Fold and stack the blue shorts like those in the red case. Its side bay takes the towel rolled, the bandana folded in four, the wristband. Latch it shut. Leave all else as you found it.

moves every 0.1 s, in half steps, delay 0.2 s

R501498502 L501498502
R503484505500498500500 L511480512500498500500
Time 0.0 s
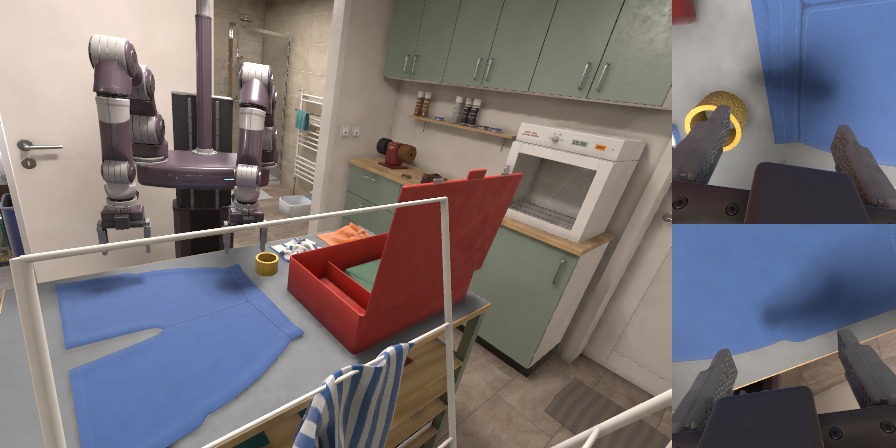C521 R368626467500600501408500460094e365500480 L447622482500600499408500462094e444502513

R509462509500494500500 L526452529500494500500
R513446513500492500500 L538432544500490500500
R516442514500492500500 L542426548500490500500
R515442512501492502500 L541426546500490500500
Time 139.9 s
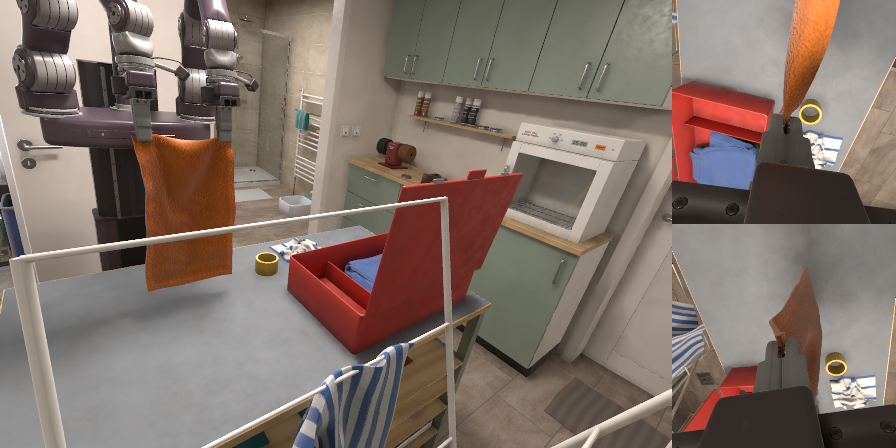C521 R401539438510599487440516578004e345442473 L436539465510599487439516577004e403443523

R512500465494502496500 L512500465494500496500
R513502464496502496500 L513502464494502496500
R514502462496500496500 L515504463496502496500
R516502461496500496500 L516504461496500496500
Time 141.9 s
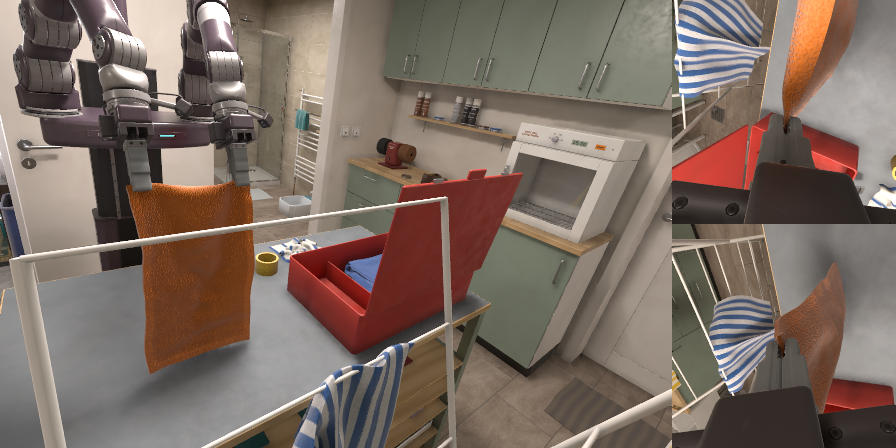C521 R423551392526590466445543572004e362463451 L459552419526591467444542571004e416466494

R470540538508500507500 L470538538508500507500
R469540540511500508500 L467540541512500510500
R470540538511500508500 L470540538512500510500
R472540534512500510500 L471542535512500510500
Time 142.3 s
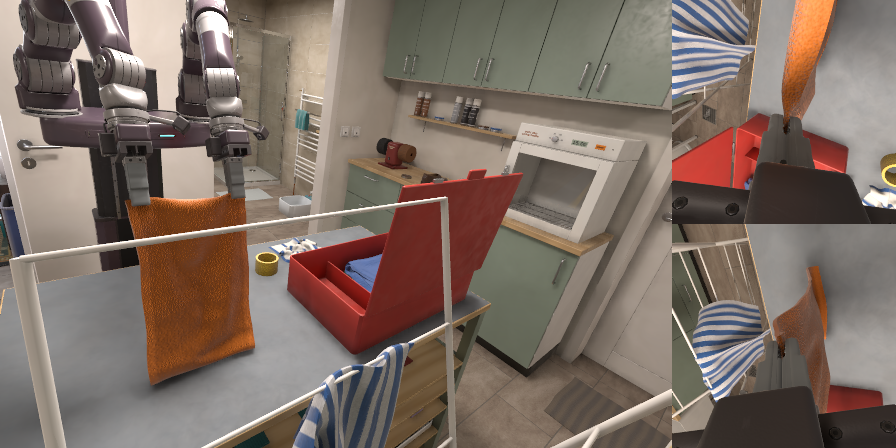C521 R419560397523592469443538573004e362464450 L455560424524593470443538573004e416468493

R472540534514500511500 L471540535512500510500
R471540537514500511500 L471538535513500512500
R471538537513500509500 L471538535513500512500
R471538537512500510500 L471538537514500511500
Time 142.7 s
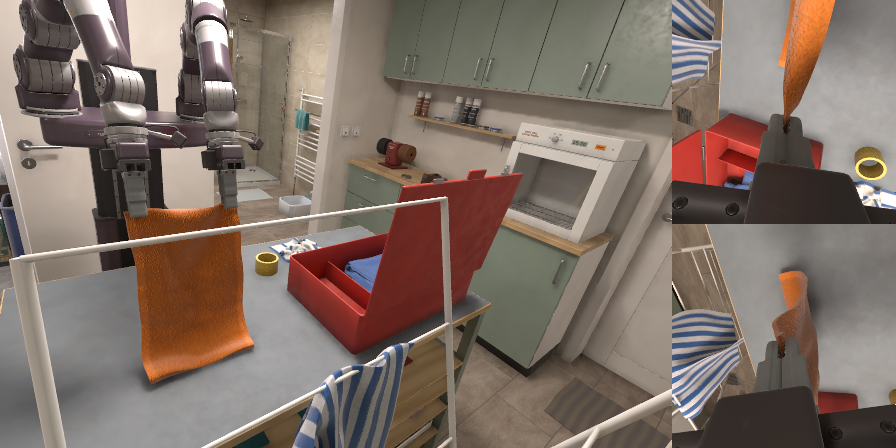C521 R413569404516596478441527576004e364466450 L449569431517596478440527575004e415469492

R471538535512500510500 L471536537513500509500
R471540535512500510500 L469538536512500510500
R471540537511500508500 L469540536509500509500
R470542538511500508500 L470542538509500509500
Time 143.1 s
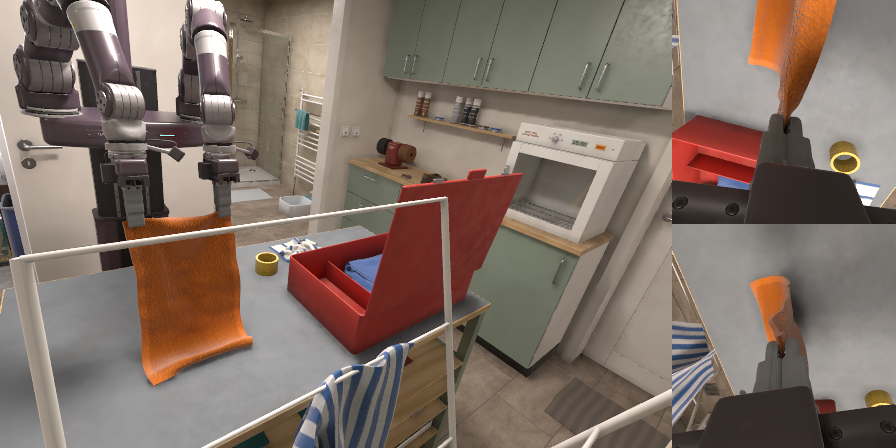C521 R408577411510599487440517578004e365469449 L443577439510599488439516577004e416472491

R470542538510500506500 L470540538508500507500
R470542538508500507500 L470540538508500507500
R468542539508500507500 L469540540507500505500
R468542539507500505500 L469542540507500505500
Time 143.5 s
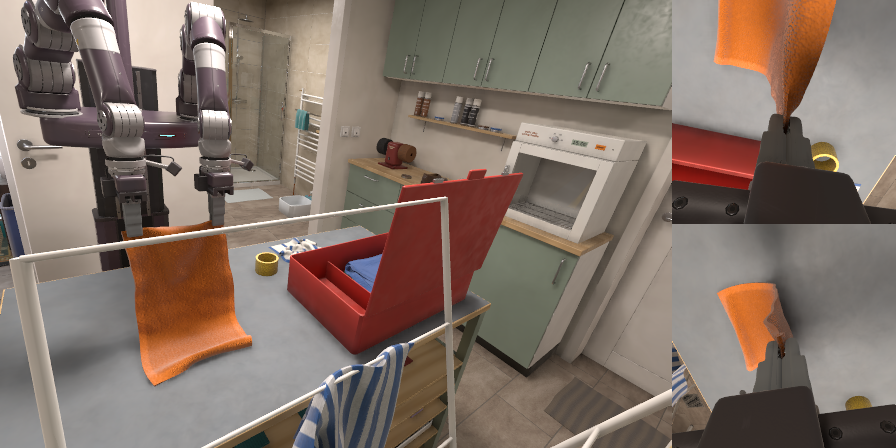C521 R402587419505600494439508579004e367472448 L437587446504600494438507578004e416475490

R469542540506500504500 L468542539507500505500
R469542540504500503500 L468542539
R470542538504500503500 L468542539504500503500
R470542538 L470540538
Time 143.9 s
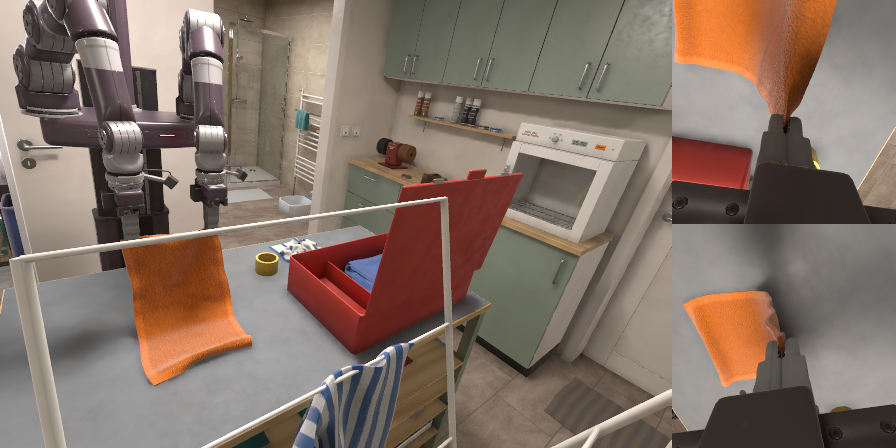C521 R395596427501600498439502579004e369476448 L431596454501600499438501578004e415479488

R470542538 L470542538
R471542537 L470542538
R471542537 L471540537
R471540537 L471540537
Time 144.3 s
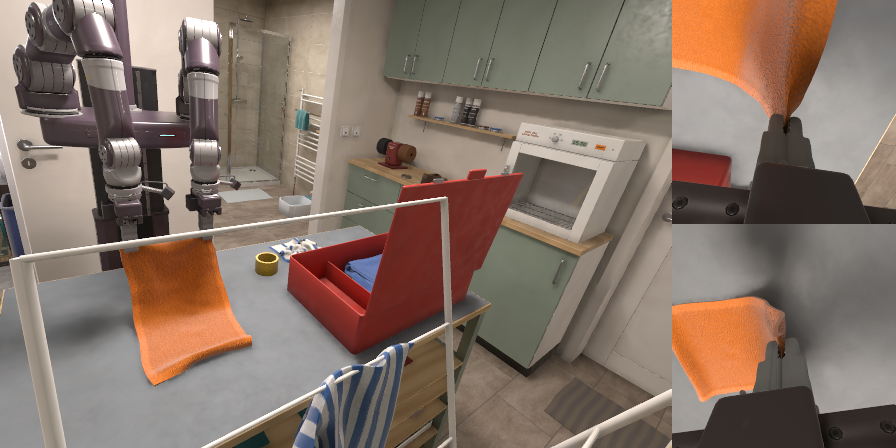C521 R389606435500600500439500579004e371481448 L425606462500600500438500578004e414483487

R471540535 L471540535
R472540534 L471540535
R474538533 L472538534
R472538534 L472536534
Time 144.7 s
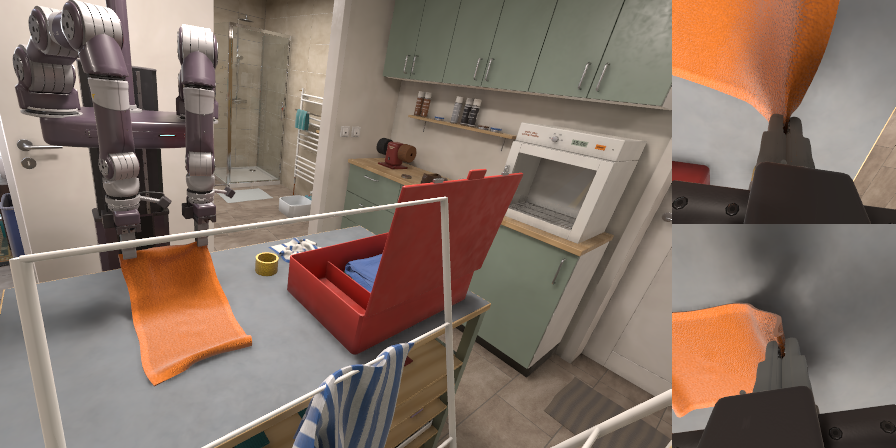C521 R384615442500600500439500579004e374488449 L419615470500600500438500578004e413489485

R472536534 L474536533
R474536533 L474536533e491532491
R474534533 L473532531e493532486
R473532531 L473532531e491532487
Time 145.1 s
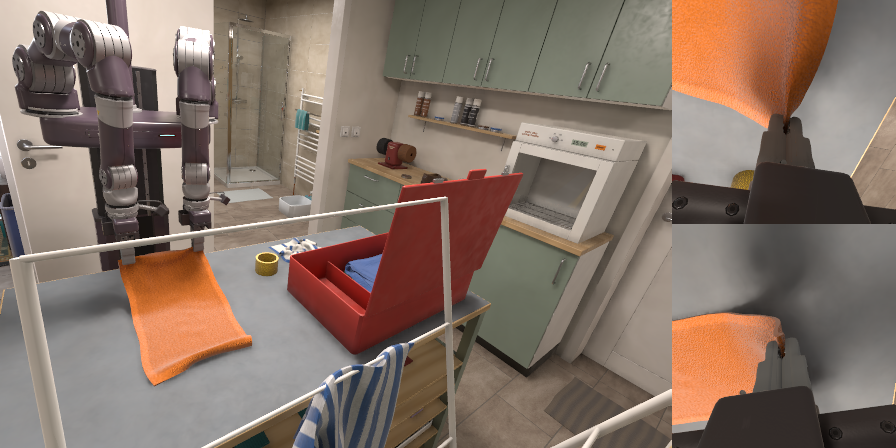C521 R378624449500600500439500579004e377495450 L413624477500600500438500578004e411496484

R473532531 L475532530
R475532530 L477530530
R477530530 L477528530
R479528529 L477528530
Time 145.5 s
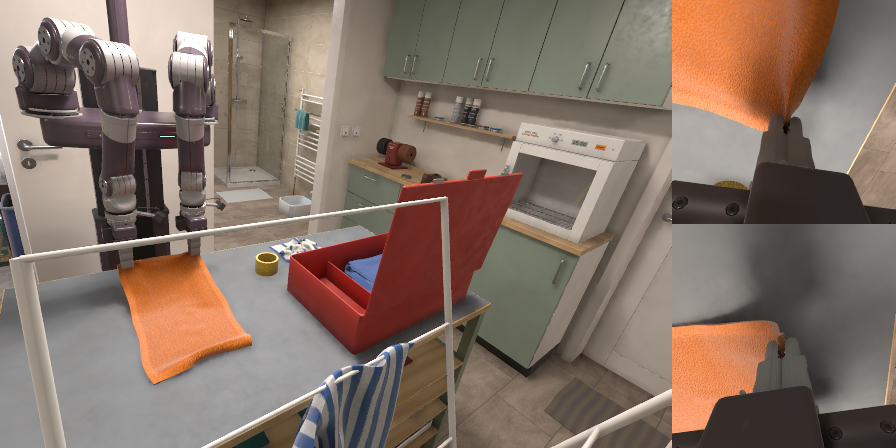C521 R373631456500600500439500579004e379503452 L408631483500600500438500578004e409503482

R479526529 L477528530
R479524529 L479524529
R478522527 L479522529
R480518523 L480518523500500500500
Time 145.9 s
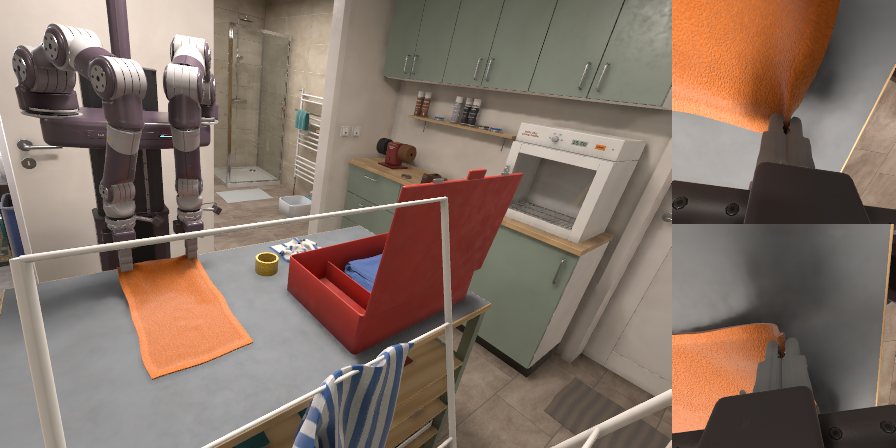C521 R369637462500600500439500579004e381511456 L403637489500600500438500578004e406510481

R485514523502500499500e462510531 L483514520
R486512521 L485512519
R479512522 L482512522
R478514522 L480512523
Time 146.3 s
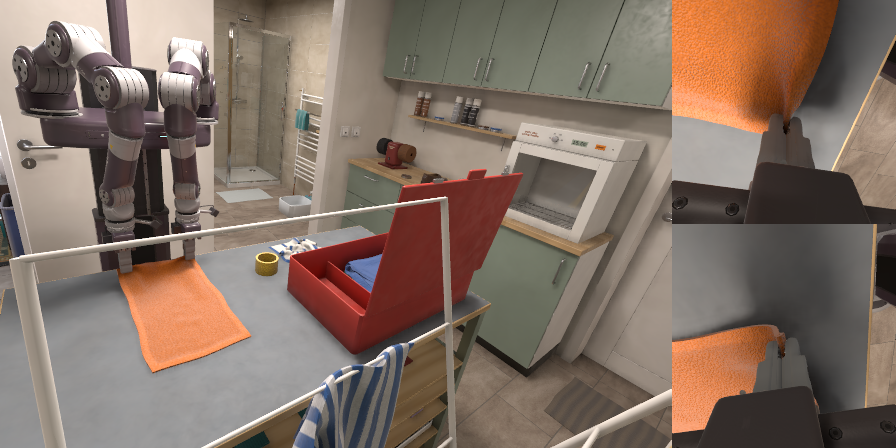C521 R366641467501600500439501579004e379516460 L400641493500600500438500578004e402515481

R480514523e457508535 L480512523
R482512522 L482512522
R486504516e412498547 L488506517
hold
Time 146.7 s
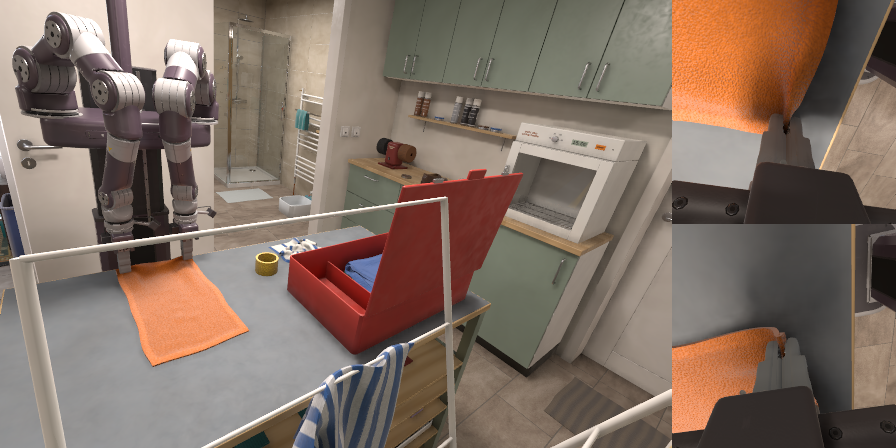C521 R362645471500600500439500579004e373518466 L396644498500600500438500578004e399519481

L498498501
hold
hold
hold
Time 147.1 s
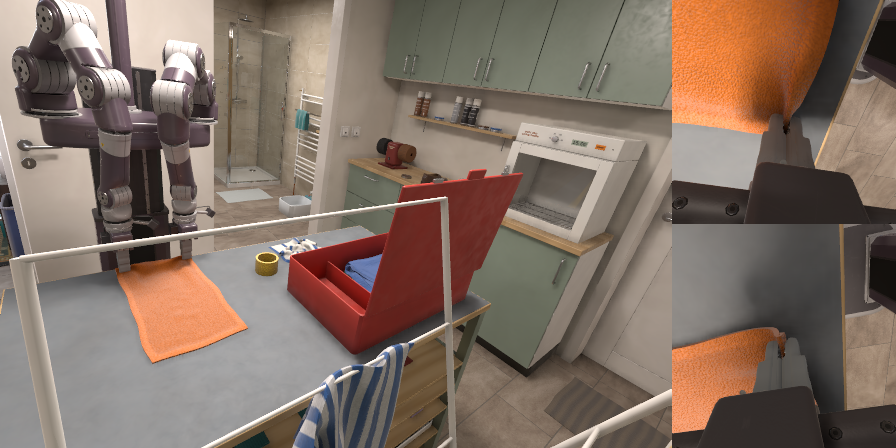C521 R360645472501600500439500579004e362518472 L395645499500600500438500578004e398520482

hold
R496500502 L497500504
R496504504 L496504504
R496510504 L496510504
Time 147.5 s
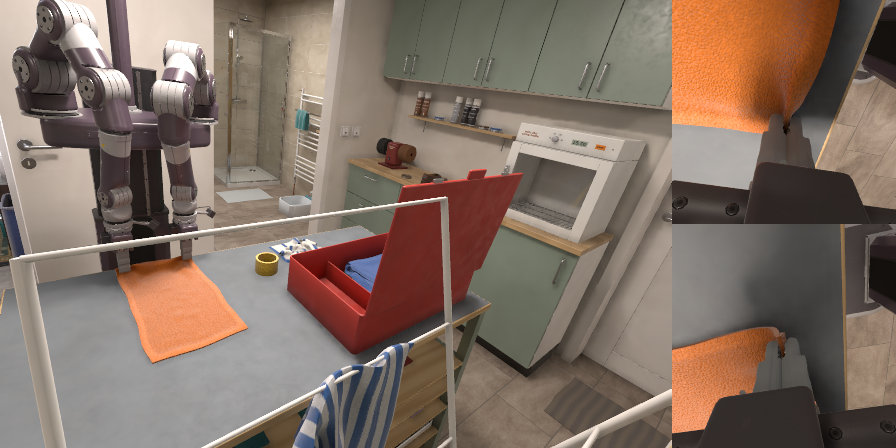C521 R360645472500600500439500579004e362518472 L395645499500600500438500578004e398520482

R497514504 L497512504
R496512504498500501536 L496512506500500500536
R495506507e514508502 L495506507
R494500510 L494502510
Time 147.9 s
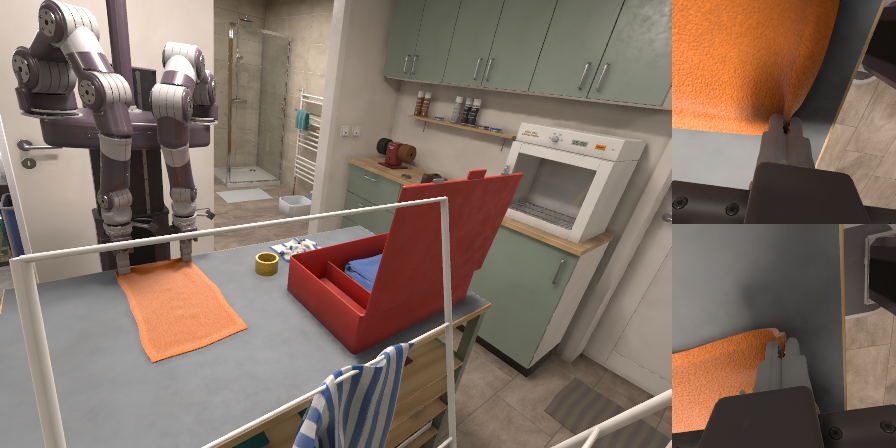C521 R360648473500600500439500579004e362520472 L395647500500600500438500578005e397523482

R492498511 L492500511
R490500512 L490498512
R490500512 L490498512
R492496511500500500505 L493496508499500498505
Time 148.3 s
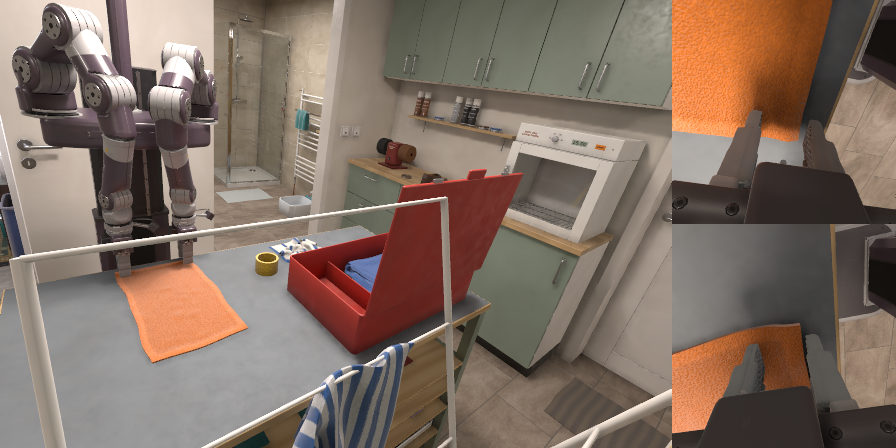C521 R359648475500600499439500579040e364521473 L393648502500600500438500578040e396524482

R495484507 L496484504
R499470503 L497470504500500500500
R500462500 L498462501
R500460500 L500460500
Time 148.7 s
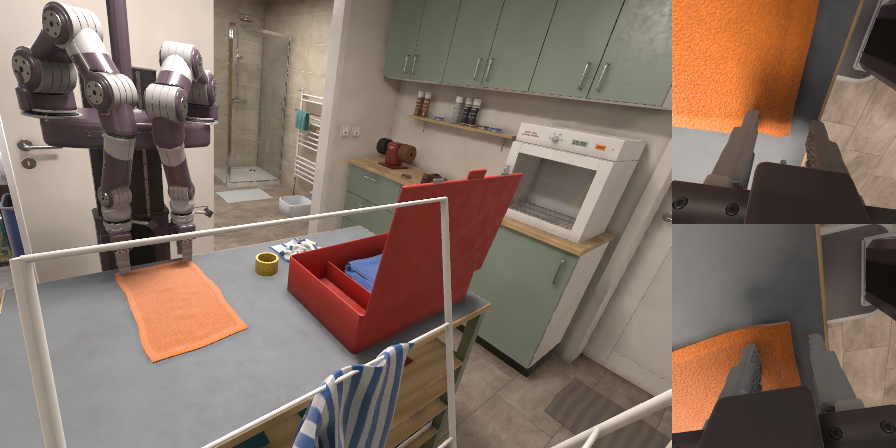C521 R357646476500600499439500579045e364520474 L392646503500600500438500578045e394523482

R500460500 L502460499
R502458499 L502458499
R504458494 L504458496
R508458489 L508458489
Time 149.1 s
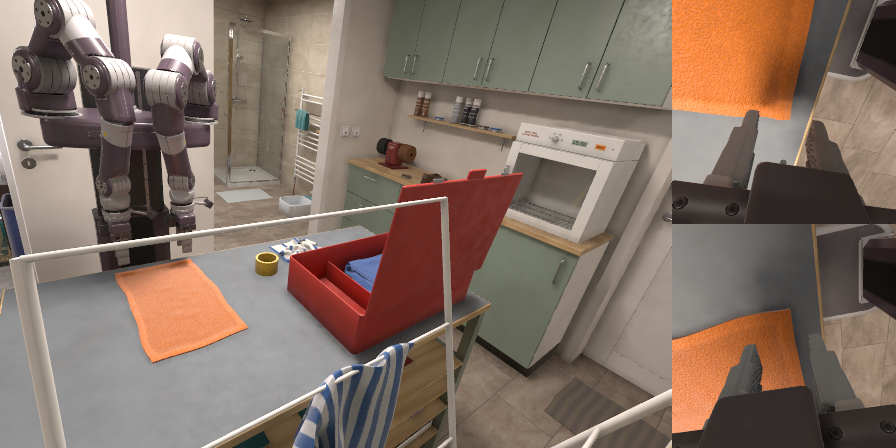C521 R358638476500600499439501579045e364512474 L392637503500600500438500578045e394515482

R513458482 L515458481
R520456477 L521458474
R527456469 L525458470
R530458462 L529458463
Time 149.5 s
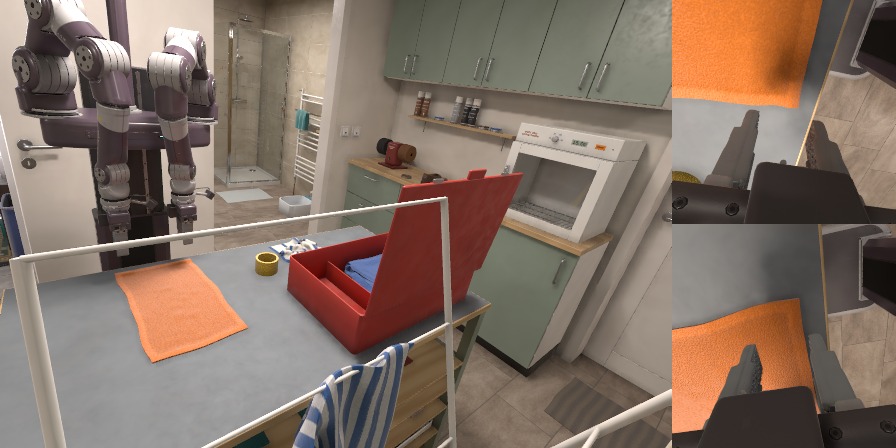C521 R360628473500600499439500579045e362502473 L395628499500600500438500578045e397505482

R533458459 L533458459
R536458455 L536458455
R536458455 L537458454500500500500
R534458456 L536458455
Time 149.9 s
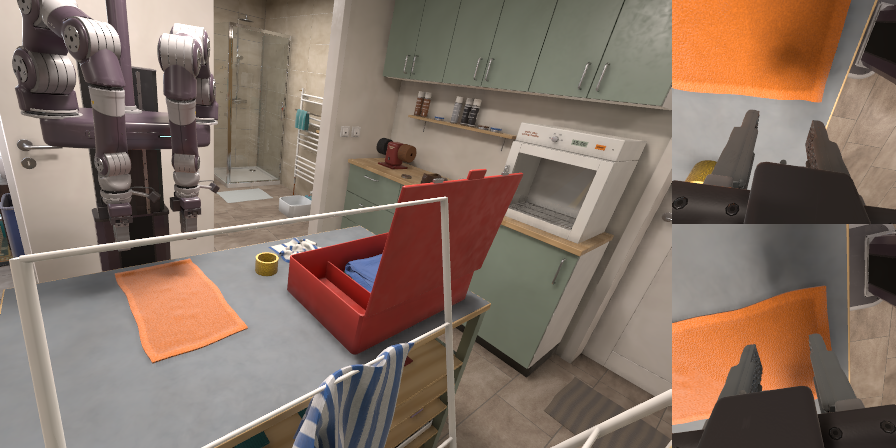C521 R367619464500600500439500579045e361493468 L402619491500600500438500578045e402494484

R533458459 L535458458
R530460462 L531458460
R528462466 L528462466
R524466468 L526464467
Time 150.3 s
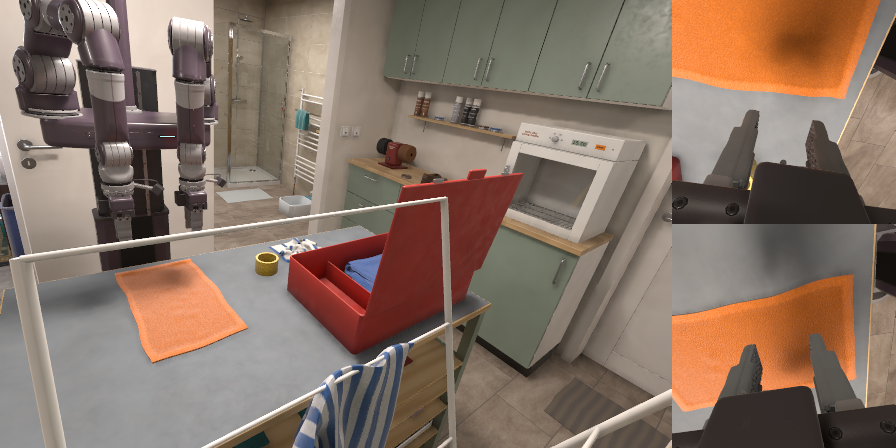C521 R375610454500600500439500579045e366484460 L410610481500600500438500578045e407484487

R522470473 L522472473
R517478480 L515478481
R512484487500500500500 L511484486
R510486488 L511484486
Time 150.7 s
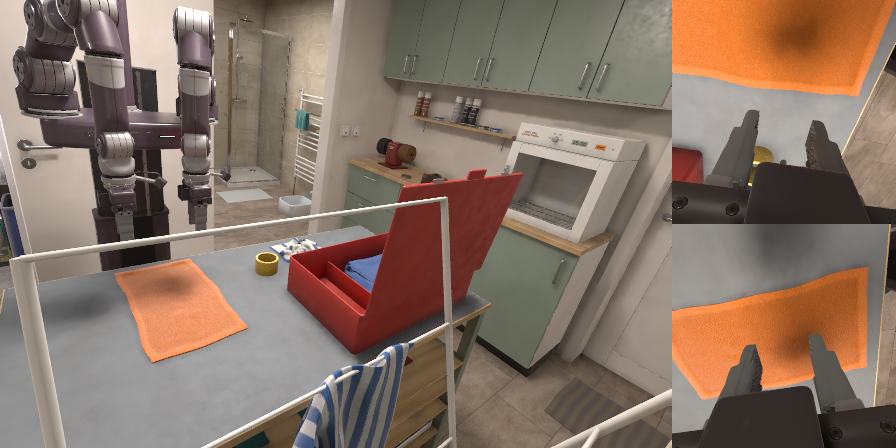C521 R380603447500600500439500579045e370477454 L415604474500600500438500578045e409478489

R509484487498500501500 L512484487
R513480482 L513482482
R522472473 L521474474
R528468466 L526468467
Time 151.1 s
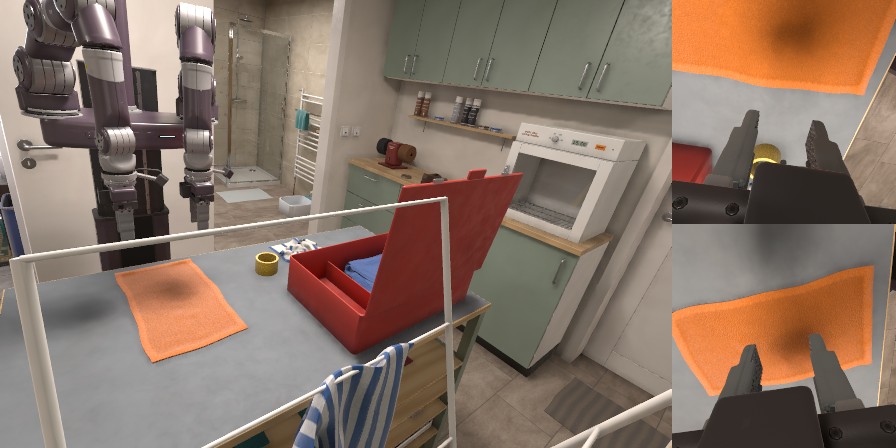C521 R382600444499600500439500579045e369475453 L418600471500600500438500578045e410476490

R528468466 L528468466
R526468467 L527470469
R525470470 L523472470
R522474473 L521474471
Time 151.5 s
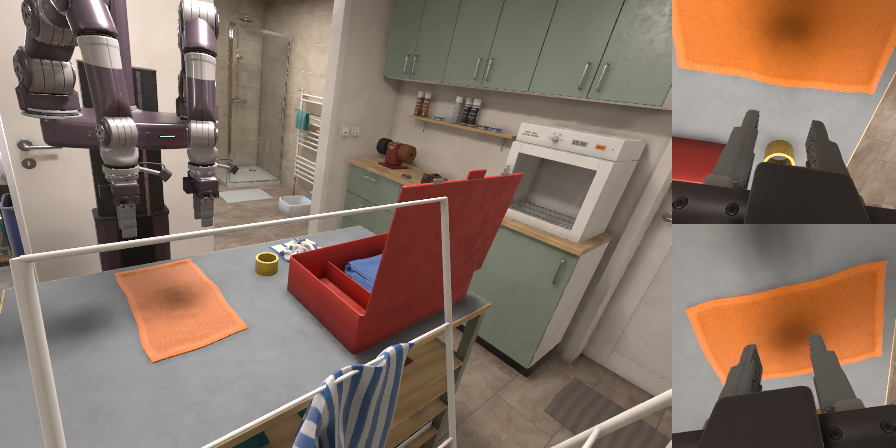C521 R388594437499600500439500579045e367472453 L423594464500600500438500578045e412473491

R521476474 L521476474
R519478475 L520478477
R518478478 L518480478
R512484485 L514484484
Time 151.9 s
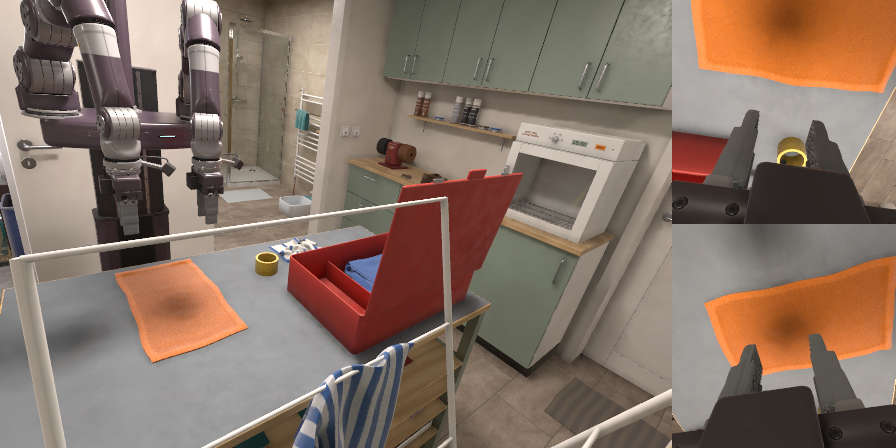C521 R393589431500600500439500579045e366470452 L428589458500600500438500578045e413472491

R505492493
hold
hold
hold
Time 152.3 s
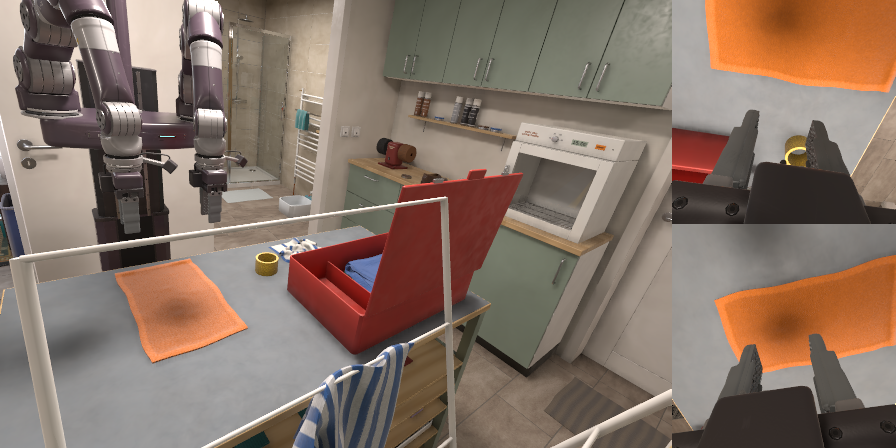C521 R395586427499600500439500579045e365470451 L431586455500600500438500578045e414472491

B503501500
B512503500
B524506500
B529507500
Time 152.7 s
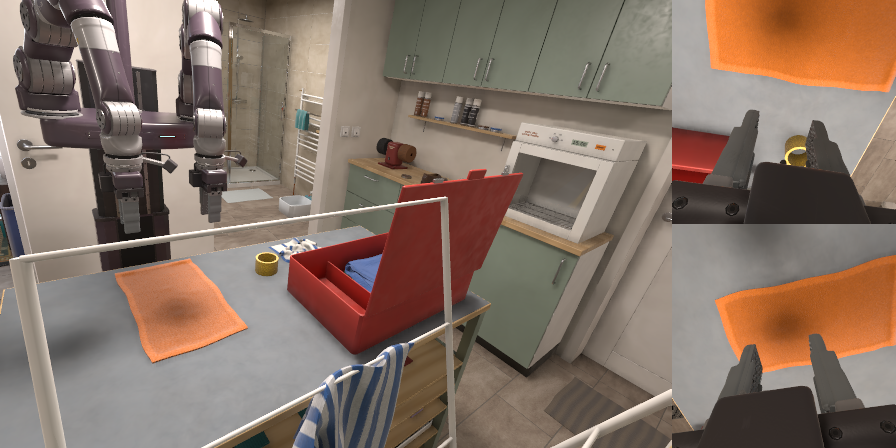C521 R395586427500600499439500579045e366470451 L431586454500600500438500578045e414472491

B523505500
B511502500
hold
hold
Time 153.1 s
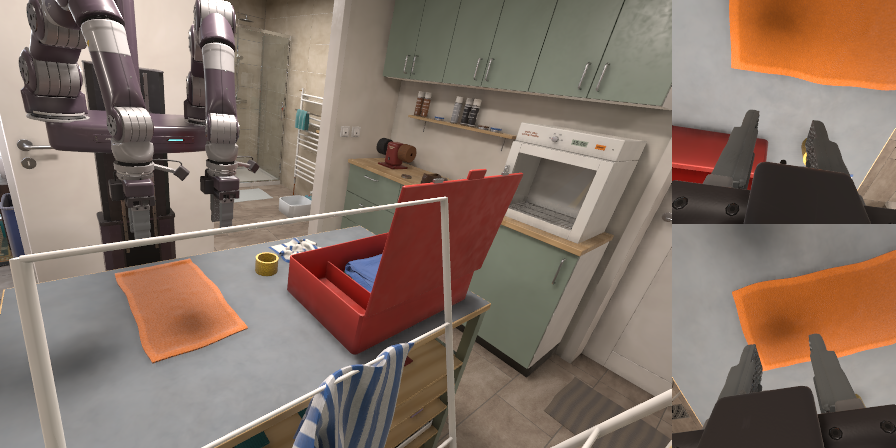C521 R406587419499600500439499579045e374470444 L441587446500600501438499578045e422472484

hold
hold
L509504491501500502500
L508504494
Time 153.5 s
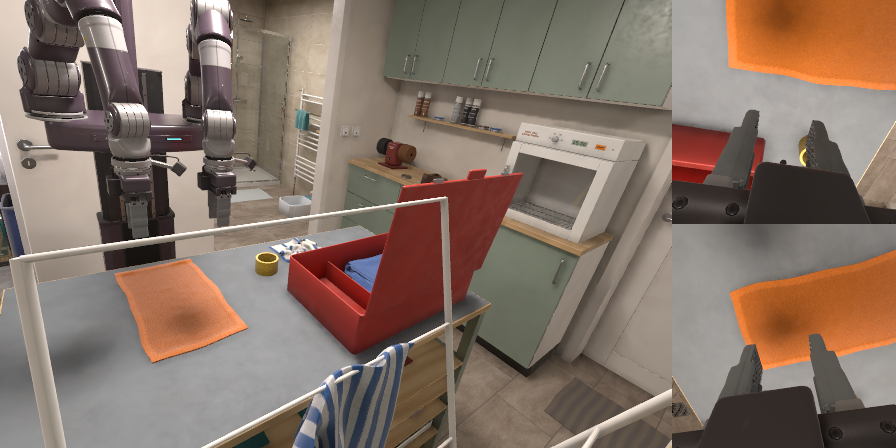C521 R402586422500600499439501579045e374469444 L438585449501600500438501578045e422471484

hold
hold
hold
R496498504 L496498504
